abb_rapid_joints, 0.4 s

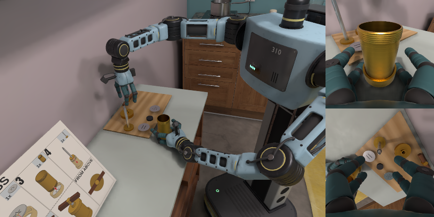R joints 89 46 -88 76 89 -91 110, 560 -290 176, 0 0 -100, 18 -98 0, 54, tips 19 -35 131, 19 35 131, -19 35 131, -19 -35 131. L joints 50 13 -97 70 18 19 124, 438 -183 32, 17 -97 -18, -98 -18 0, 95, tips 19 55 131, 19 -56 131, -19 -38 134, -19 38 133. Torso joints 708. Base. Camera 672 512 694, -26 -76 -60, -93 36 -6
T_ROB_R: MoveAbsJ [88.7,46.5,-87.6,76.3,88.7,-91.1,109.5], vmax, fine, tool0;
T_ROB_R: g_MoveTo 53.9;
T_ROB_R: Set_thumb [18.6,-35.3,130.7];
T_ROB_R: Set_index [18.6,34.8,130.6];
T_ROB_R: Set_middle [-18.6,34.9,130.7];
T_ROB_R: Set_ring [-18.6,-35.4,130.6];
T_ROB_L: MoveAbsJ [49.8,13.0,-96.9,70.5,17.5,19.3,123.9], vmax, fine, tool0;
T_ROB_L: g_MoveTo 94.8;
T_ROB_L: Set_thumb [18.6,55.4,131.0];
T_ROB_L: Set_index [18.6,-55.5,131.3];
T_ROB_L: Set_middle [-18.6,-38.3,133.8];
T_ROB_L: Set_ring [-18.6,38.1,133.3];
Set_torso [707.9];
Set_base [0.0,0.0,0.0];

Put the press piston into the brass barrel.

T_ROB_R: MoveAbsJ [87.7,45.8,-87.8,75.5,88.2,-90.0,109.3], vmax, fine, tool0;
T_ROB_R: g_MoveTo 19.9;
T_ROB_R: Set_thumb [18.6,-18.6,128.9];
T_ROB_R: Set_index [18.6,14.4,127.8];
T_ROB_R: Set_middle [-18.6,13.4,127.9];
T_ROB_R: Set_ring [-18.6,-14.8,127.8];
T_ROB_L: MoveAbsJ [49.8,13.1,-96.9,70.5,17.5,19.2,123.9], vmax, fine, tool0;
T_ROB_L: g_MoveTo 95.4;
T_ROB_L: Set_thumb [18.6,55.9,131.2];
T_ROB_L: Set_index [18.6,-55.7,130.9];
T_ROB_L: Set_middle [-18.6,-17.7,131.1];
T_ROB_L: Set_ring [-18.6,19.2,131.0];
